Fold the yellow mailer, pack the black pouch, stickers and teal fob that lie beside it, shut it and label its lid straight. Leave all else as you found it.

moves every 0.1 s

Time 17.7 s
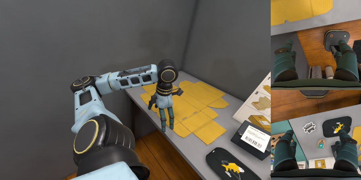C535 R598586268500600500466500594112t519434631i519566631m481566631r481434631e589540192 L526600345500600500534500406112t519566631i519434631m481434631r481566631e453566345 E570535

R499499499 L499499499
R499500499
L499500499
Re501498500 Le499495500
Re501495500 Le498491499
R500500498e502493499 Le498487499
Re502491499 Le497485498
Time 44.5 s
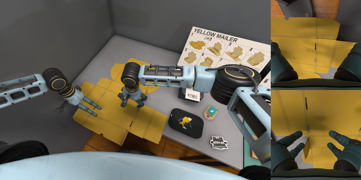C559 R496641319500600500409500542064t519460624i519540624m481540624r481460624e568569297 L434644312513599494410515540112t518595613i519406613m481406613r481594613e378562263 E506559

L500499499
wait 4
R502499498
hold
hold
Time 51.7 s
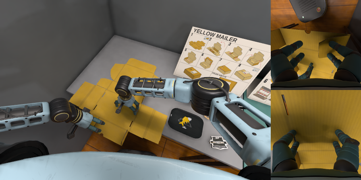C559 R488662320500600500409500541099t519442631i519558631m481558631r481443631e554579294 L449653293531595501414528542063t518539624i519460624m481460623r481539624e376562258 E506559

R502503499r500501501 L486444511491500510500t500501500r500500499
R501493497 L489452525493499509500r500501499
R499483494 L492464541495498506500
R491481482t500501501i500499500 L495476556497497502500
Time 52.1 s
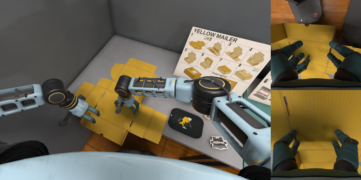C559 R488659319500600500409500541097t519444631i519557632m481557632r481443632e555578294 L445639301523597495411523539063t518540624i519460624m481460623r481540623e376558259 E506559

R484485470t500499500i500500499m500500499r500499499 L497485564498497500500
R480497462i500501499m500501499 L499490568500497498500
R481506463 L499493570500497497500
R487515473 L499496572501497496500
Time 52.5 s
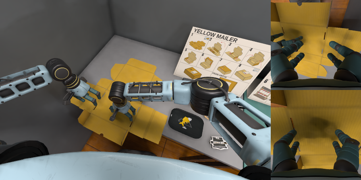C559 R482658309500600500409500541099t519443631i519557631m481557631r481443631e554579293 L444636322525597494410525536063t518540624i519460624m481460623r481540623e380566267 E506559

R492518485 L499498573501497496500
R497516493 L499504572503499494500e529521536
L498509571504501492500
L496515569506504489500
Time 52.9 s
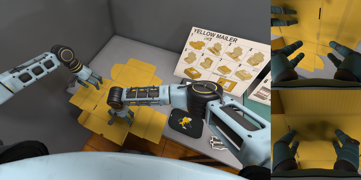C559 R481662307500600500409500542100t519442631i519558631m481557631r481442631e551581292 L444637344532595496412531535063t518540624i519460624m481460623r481540623e389574278 E506559

L494520567506506487500
L494520559506506488500
Rm500501500 L496518547506505490500
Ri500501500 L497512530505503493500
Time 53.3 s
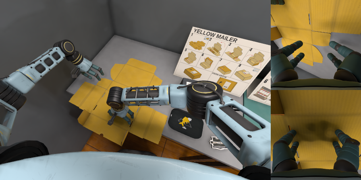C559 R480662307500600500409500542100t519442631i519557631m481557631r481442631e551581291 L442643362544590498419541542063t518540624i519460624m481460623r481540623e400579289 E506559

Rr500500501 L499506516
hold
hold
L500500500
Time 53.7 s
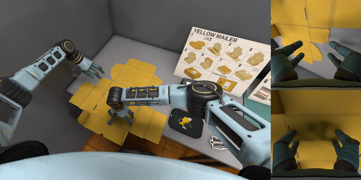C559 R480662307500600501409500541100t519442631i519558631m481558631r481442631e551581292 L442644365546589499420542544063t518540624i519460624m481460623r481540623e404579291 E506559

hold
R501505498501500500500r500501500 L500501499
R501505498506500498500 L501508499
R500505497512500495500e491497500 L503517499
R500505496516500493500m500501501e486496500 L504525499
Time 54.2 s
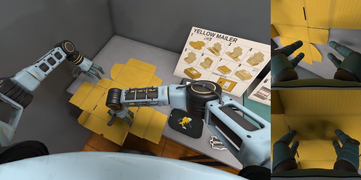C559 R480662307501600503409500541100t519442631i519558631m481558631r481442631e550581292 L442645365546589499420541544063t518540624i519460624m481460623r481540623e405580291 E506559

R500505497517500493500 L505530500
R500505498513500495500r500501501 L505530500
L506528500
L512519496
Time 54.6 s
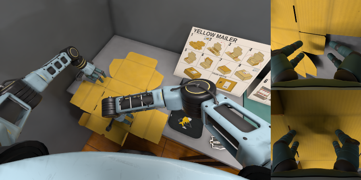C559 R480662306508598520409499541100t519441631i519558631m481557632r481442631e546580292 L443655365546589499420542544063t518540624i519460624m481460623r481540623e410583293 E506559

Rt500502501m500502499 L520510492
L527496488
Ri500501500r500502500 L531486485
R502505501494500503500 L535475484499500501500
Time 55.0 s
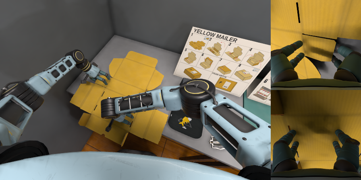C559 R480662306509597520409500542100t519441631i519558631m481558631r481441631e546580292 L450656363545589500420541544064t518540624i519460624m481460623r481541623e409585291 E506559

R503504502489500505500 L539471481498500501500e488493497
R503504503484500508500 L544474479495500503500
R503504503483500508500t500503501 L547483477493500506500r500499501
R502504502487500507500 L548497477492500508500
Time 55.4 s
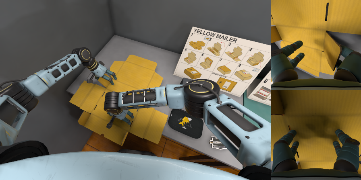C559 R480662307503600507409500541101t518442631i519558631m481559631r481442631e549580292 L462649357543590497419540542064t518541624i519460624m481460623r481542623e407583291 E506559

L547510478492500510500t500499500r500498501
Rr500502501 L540520481493500510500t500498500r500498500
L532525484494500510500r500499500
Ri500500501m500499500 L522524488496500509500
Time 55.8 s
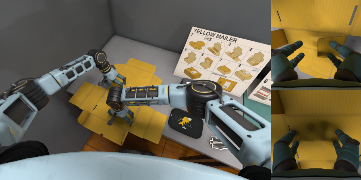C559 R480662307500600500409500541101t518442631i519558631m481559631r481442631e550581292 L475653351533594489415535539064t518541624i519460624m481460623r481540624e415585294 E506559

L515520492497500507500t500498500
L508513495
Rt501503500 L503505498
L497493501500500501500t500501500
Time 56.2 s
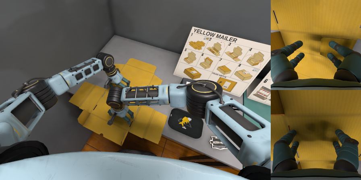C559 R480662307500600500409500541100t518442631i519559632m481558631r481442631e551581292 L478658349527595487413530538063t518539624i519460624m481460623r481540623e420586296 E506559

L491480503500500501500
L482463504501500503500
Ri500500499 L475452504503500506500r500501500
Ri500499499r500503500 L467451503505500511500
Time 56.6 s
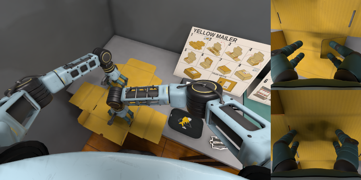C559 R480662307500600500409500541100t519443631i519558632m481558631r481442631e550581292 L474650350525596488412527539063t518540624i519460624m481460623r481540624e415583296 E506559

Rt500501500 L460457502506500515500
Rt500501501 L455470503507500517500
L453485505507500517500
Rt499501501r500503501 L463504509506500514500
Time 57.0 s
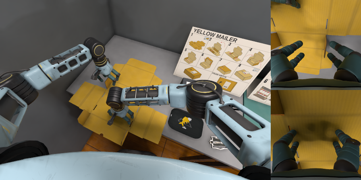C559 R480662307500600500409500541100t519442631i519558631m481558631r481442631e550581292 L461639351509599495409510540064t518540624i519460624m481460623r481540624e407577295 E506559

Rm500500501 L478519512504500510500
Ri500500501 L492527513
L501528513
L503520509
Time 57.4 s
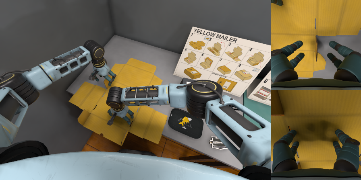C559 R480662307500600501409500542100t518442631i519558631m481558631r481442631e551581292 L455645355501600498408502540064t518540624i519460624m481460623r481540624e409578296 E506559

Rr500502501 L502512505
hold
hold
hold
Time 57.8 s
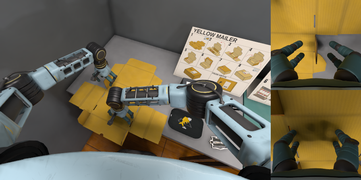C559 R480662307500600501409500542100t518442631i519558631m481558631r481442631e551581292 L456649357501600499408501540064t518540624i519460624m481460623r481540624e411580296 E506559

hold
Lt500500505i500505503m500505503r500495503
Lt500498505
Lt500500505i500505503m500512499r500487499
Ri500500499m500500499r500501501 Lt500505504i500501503m500514498r500486498
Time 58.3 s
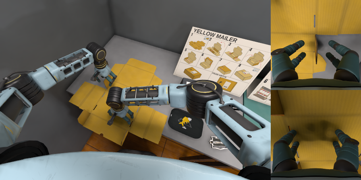C559 R480662307500600501409500542100t518442631i519558631m481558632r481442631e551581292 L456649357501600499408501540059t518539628i519464626m481465626r481535626e411580296 E506559

Lt500508503i500499502m500514497r500486497
Lt500510502i500497502m500512497r500487497
Rt500502501 Lt500511501i500496502m500511498r500489498
Lt500511500i500496502m500510498r500490498
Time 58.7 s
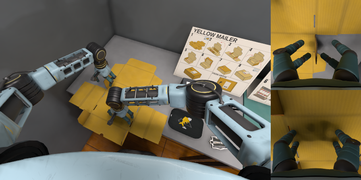C559 R480662307501600500409500542100t518442631i519558630m481558631r481442631e550581292 L456649357501600499408501540072t518551632i519462629m481481622r481519622e412580296 E506559

Lt500511500i500496502m500509499r500490498
Lt500509499i500495501m500509498r500490497
Rt500502500i500500501m500500501 Li500495501m500509497r500491497
Li500496501m500509497r500491497
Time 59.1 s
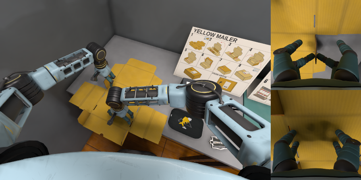C559 R480662307501600500409501542100t518442631i519558630m481558631r481442631e550581292 L456649357501600499408501540089t518563631i519457630m481491620r481508620e412580296 E506559

Lm500509497r500491497
Rr500501500 L501499499m500509497r500491497
Rt501501500
R501507499 Lm500509496r500491496
R502509499 L500499498
R502511499 L497496492
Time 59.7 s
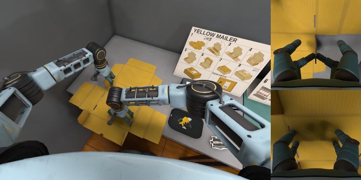C559 R480662307500600501409500542100t519442631i519558631m481558631r481442631e550581292 L456648357501600499408501540093t518563631i519454631m481493621r481507621e411579296 E506559

R502513499 L494493484e484495493
L491491477
L489492472
L487495470
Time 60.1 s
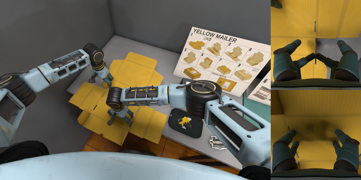C559 R480662307500600501409500541100t519442631i519558631m481558631r481442631e550581292 L454646352500600500408501540093t518563631i519454631m481493622r481507621e405578294 E506559

Rt500502501 L486498469
R502513500 L487502469
L490505468
L492509469
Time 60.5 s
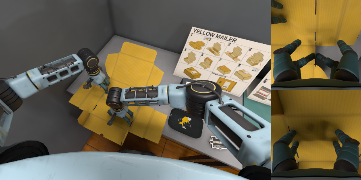C559 R480662307500600501409500541100t519442631i519558631m481558631r481442631e550581292 L450646343501600500408501540093t518563631i519454631m481493622r481507621e398577289 E506559

L495513469
Rt500502501 L496517471
L497520473
L498522478
